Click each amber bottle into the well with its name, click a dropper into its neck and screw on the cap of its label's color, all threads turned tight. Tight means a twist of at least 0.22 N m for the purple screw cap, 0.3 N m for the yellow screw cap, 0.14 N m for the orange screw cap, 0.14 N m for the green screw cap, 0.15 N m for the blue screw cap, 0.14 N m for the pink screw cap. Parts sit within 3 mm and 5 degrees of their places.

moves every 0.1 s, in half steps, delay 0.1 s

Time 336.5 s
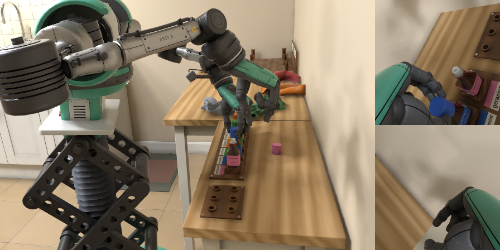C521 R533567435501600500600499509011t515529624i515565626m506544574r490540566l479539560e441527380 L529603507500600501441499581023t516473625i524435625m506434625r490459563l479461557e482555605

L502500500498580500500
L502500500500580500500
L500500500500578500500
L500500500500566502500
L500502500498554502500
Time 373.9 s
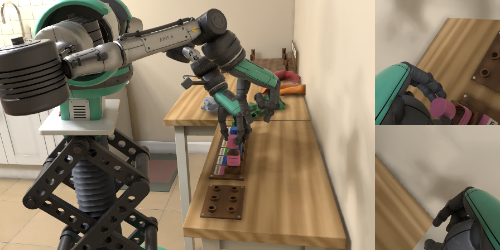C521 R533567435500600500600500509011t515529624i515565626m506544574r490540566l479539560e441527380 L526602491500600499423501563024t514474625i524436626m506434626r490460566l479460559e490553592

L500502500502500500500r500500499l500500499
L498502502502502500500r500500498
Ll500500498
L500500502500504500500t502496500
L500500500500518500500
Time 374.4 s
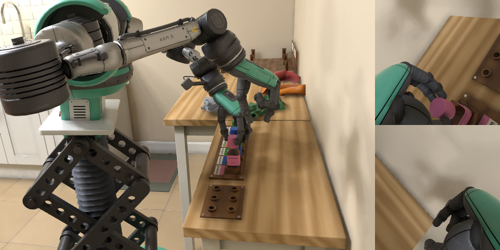C521 R533567435500600500600500509011t515529624i515565626m506544574r490540566l479539560e441527380 L526602491500600500422500563024t514474624i524436626m507434626r490460564l478460558e490554591

L500502500500534500500
L500502500500552500500
L498502500500564500500
L500500500500572500500
L500502500498574502500
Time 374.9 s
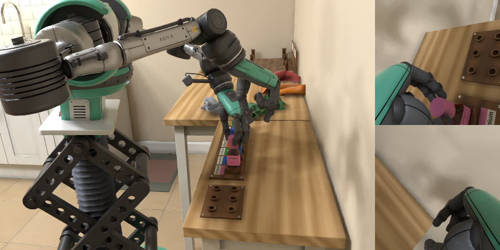C521 R533567435501600500600499509011t515529624i515565626m506544574r490540566l479539560e441527380 L526603491501600501452500588023t516474625i524436626m506435625r490460564l478460557e491551594

L500500500498576502500
L500500500498576500500t498497499r500500499
L498500500500574500500
L498500500500570500500
L498500500498558500500
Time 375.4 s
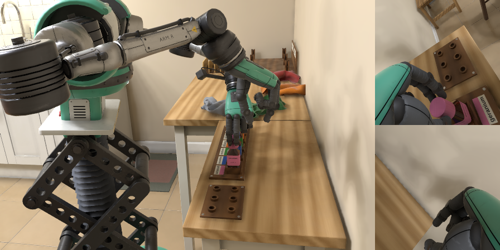C521 R533567435501600500600499509011t515529624i515565626m506544574r490540566l479539560e441527380 L526603491500600500514500599023t515474625i524436626m506435625r490460563l478460557e493549590

L500500500498548500500
L500500500500542500500e511496466
L500500500500540500500
L500500500500536500500
L500500500500530500500
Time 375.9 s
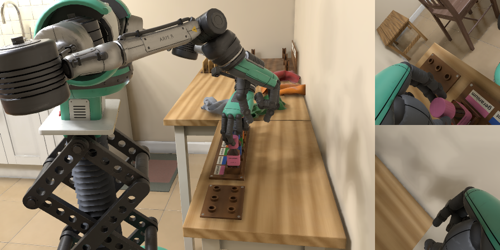C521 R533567435501600500600499509011t515529624i515565626m506544574r490540566l479539560e441527380 L526603491500600499552501585023t515474624i524436626m506435625r490460563l478460557e496549581

L500500500502518500500
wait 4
L500502500
hold
hold
L500502500500502500500
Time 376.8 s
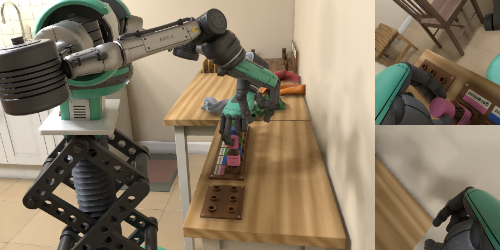C521 R533567435501600500600499509011t515529624i515565626m506544574r490540566l479539560e441527380 L525603491500600500561500579023t515474624i524436626m506435625r490460563l478460557e497549577

L500502502500510500500t499492498i499504499m500502499
L500504502500518500500t500485496i499507498m500505498r500499498l501500498
L500506500500522500500t501480494i498510497m500509497r500500497
L500506500500522500500i498511497l501499498
L500506500500516500500r500500497l500499498
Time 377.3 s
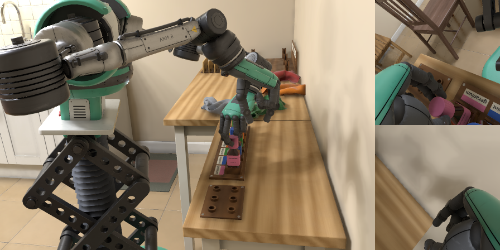C521 R533567435501600500600499509011t515529624i515565626m506544574r490540566l479539560e441527380 L526603491500600500570500572021t515472624i524437625m507436625r490460561l479460556e497549574

Lt500481494l500499498
Lr500499497l500500498
hold
Lt499481495l500499498
L500506502500506500500
L500506502500516500500r500499499
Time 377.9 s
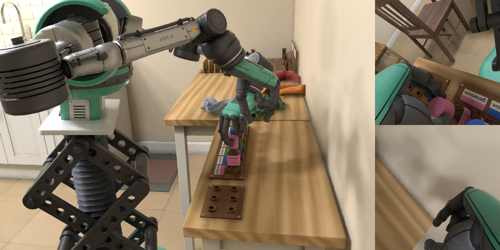C521 R533567435501600500600499509011t515529624i515565626m506544574r490540566l479539560e441527380 L526603491500600500573500568021t516472624i524437626m507436625r490459557l478459552e498549572

L500506502500522500500
L500506500500524500500
L500506500500520500500t498481494m499507497r499499499
hold
hold
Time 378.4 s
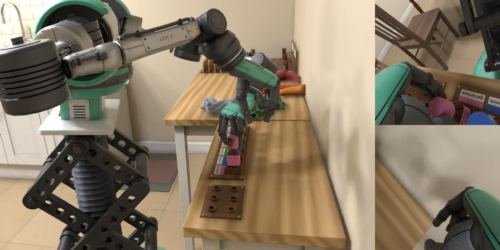C521 R533567435501600500600499509011t515529624i515565626m506544574r490540566l479539560e441527380 L525603491500600499583501556021t516473624i523437626m506437625r490458556l478458551e498549568

L500504502502502500500
hold
hold
L500506500500510500500
L500506500500520500500t496481494m501506498e504492480
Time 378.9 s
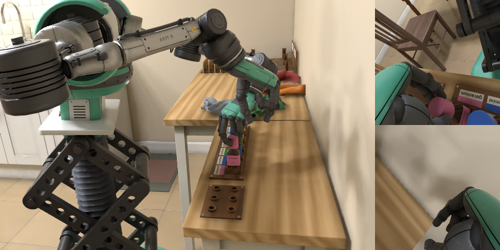C521 R533567435501600500600499509011t515529624i515565626m506544574r490540566l479539560e441527380 L525603491500600500583500555021t516472624i523437626m505437624r490457556l478458551e498548567

L500506500500526500500
L500506500500524500500
L500504500500516500500
hold
hold
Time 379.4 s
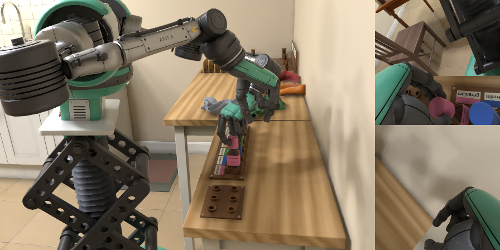C521 R533567435501600500600499509011t515529624i515565626m506544574r490540566l479539560e441527380 L525603491500600500591500541021t516472624i523437626m506437625r490457556l478458551e499547562

Lt494481494
hold
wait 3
L500504502500498500500
L500504502500494500500t494486496i500508498m500504500
L500502502500492500500t495490497i500506498m500502500l500500499
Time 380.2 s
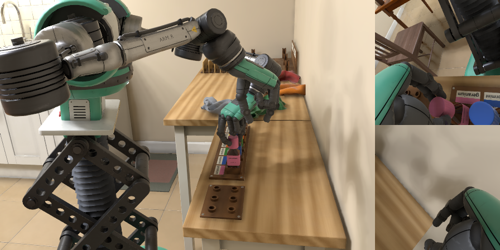C521 R533567435501600500600499509011t515529624i515565626m506544574r490540566l479539560e441527380 L525603491500600500591500541021t516472624i523437626m506436625r490457556l478458551e499547562

L500502502500492500500t496492498i500505498
L498502502500494500500t497494499i499504499m500502499
Lt498495499i499503499m500501499r500500501l501500501
L500502502500508500500t498496499r500500502l501501502
L500502502500518500500t499496499r500501503l501501503
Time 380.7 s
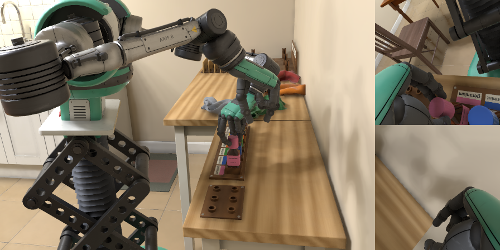C521 R533567435501600500600499509011t515529624i515565626m506544574r490540566l479539560e441527380 L525603491500600500588500547022t515473624i524436626m506436625r490457556l478458551e499547565

L500502502500524500500t499497499m500501500r500501503l501501503
L500502500500524498500t499498500i500502500
L500500502500516498500t499499500i500501500m501500500r500500499l500500499
L500500502t499500500i500499500m500499500
Lt499501500
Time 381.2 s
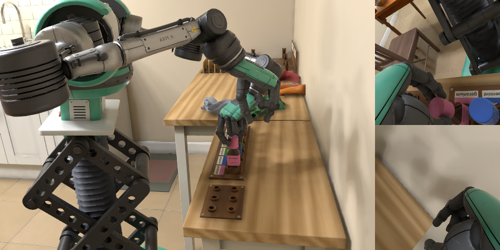C521 R533567435501600500600499509011t515529624i515565626m506544574r490540566l479539560e441527380 L525603491500600499595500532024t516474625i524436626m506435625r490458559l479460554e499547560

Lt499502500i500498500m500498500r500499499
Lt499503500i500497500m500498500
Lt500506500i500493500m500494500r500500501l500500501
Lt500504500l500500503
Lr500503504
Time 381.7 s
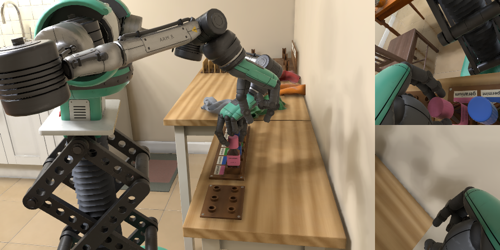C521 R533567435501600500600499509011t515529624i515565626m506544574r490540566l479539560e441527380 L525604492500600500595500532033t515479625i524430626m506430625r490458558l478459553e499547560

Li500498500r500503504l500500503
Lr500502504
Ll500500502
Lr500500502
hold
Lr500500502l501500501
Lr500499502l501501502
Rt500494500i500505500 L500490500r500499501l501500501
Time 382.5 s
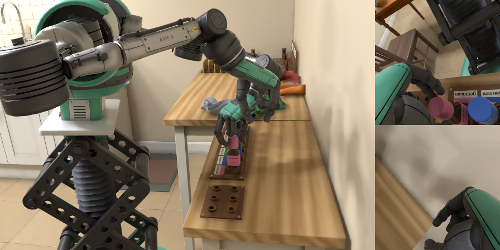C521 R533567435501600500600499509011t515529624i515565626m506544574r490540566l479539560e441527380 L525603492500600500595500532038t515480625i524427626m506427625r490461564l478460558e499547560

Rt500489500i500511500 L500472500r500499501l500501501e508478502
Rt500484500i500515500 L500460500500492500500t500505500i500495500m500494500e508472512
Rt500482500i500517500 L500460500502480500500t500510500i500489500m500489500e505478526
Rt500482500i500517500 L498464502500460502500t500515500i500485500m500484500e501490548
Rt500482500i500518500 L498462506500440502500t500517500i500483500m500483500
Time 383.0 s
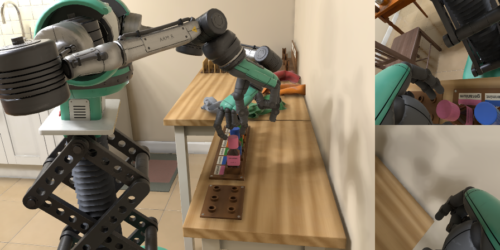C521 R533567435501600500600499509034t515513624i515581626m506544574r490540566l479539560e441526380 L525597491501600500593499537047t515484625i524422626m506422625r490460566l478461559e500543563

Rt500482499i500517498 L500460510500424500500t500518500i500483500m500482500
Rt500486498i500513497 L500462512500418500500t501518499i500486500m500482500
L498464514500416500500i500491499e482488594
Rt500496499i500504499 L496466516498414500500i500494498e478480590
L496470518498414500500e474474585
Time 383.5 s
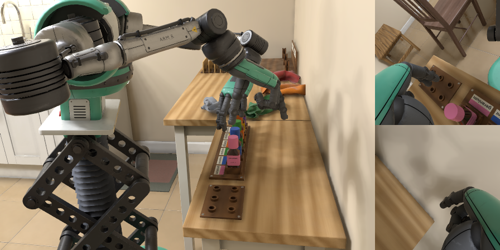C521 R533567435500600500600500509070t515489623i515604624m506544574r490540566l479539560e441527380 L525588494500600501554499584096t515510624i524398625m506395626r490460566l478461559e498541583

L496472520498414500500
L496476522500416502500i500499500
L497478524500416502500
L499478526500414500500
L497480526500414500500
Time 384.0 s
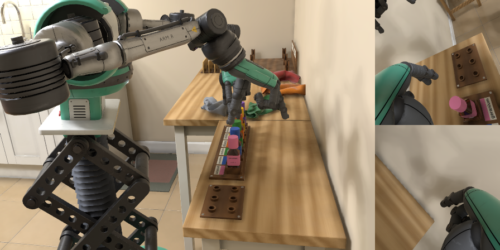C521 R533567435500600500600500509072t515487623i515606623m506544574r490540566l479539560e441526380 L525581499500600500483500599096t516512623i524394624m506394626r490460566l478461559e491534601

L497482528500414500500
L497484530500414500500e494480512
L499486532500414500500
L497488532502414502500
L497490534502414502500
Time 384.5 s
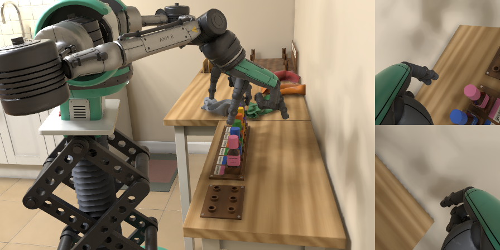C521 R533567435500600500600500509072t515487623i515606623m506544574r490540566l479539560e441527380 L524577506500600499421501562096t516512623i524394624m506394626r490460566l478461559e488528606

L497492538502416500500e517490474
L497494538502424500500
L497496534504436500500
L499498524504456502500
hold
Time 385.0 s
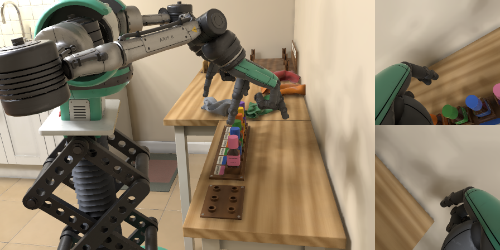C521 R533567435501600500600499509072t515487623i515606623m506544574r490540566l479539560e441527380 L523575515501600499400501500096t516512623i524394624m506394626r490460566l478461559e492527602

L500500504502494502500
hold
hold
hold
hold
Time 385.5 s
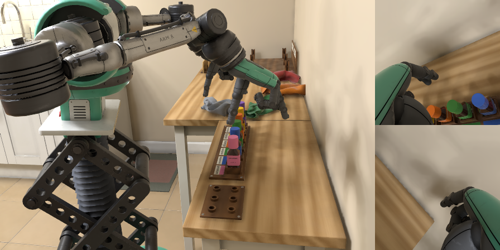C521 R533567435501600500600499509072t515487623i515606623m506544574r490540566l479539560e441527380 L523575517500600500400500490096t516512623i524394624m506394626r490460566l478461559e493527600

hold
hold
hold
hold
hold
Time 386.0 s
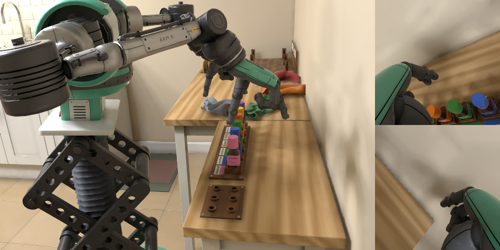C521 R533567435501600500600499509072t515487623i515606623m506544574r490540566l479539560e441527380 L523575517500600500400500490096t516512623i524394624m506394626r490460566l478461559e493527600

hold
hold
hold
hold
hold
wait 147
done
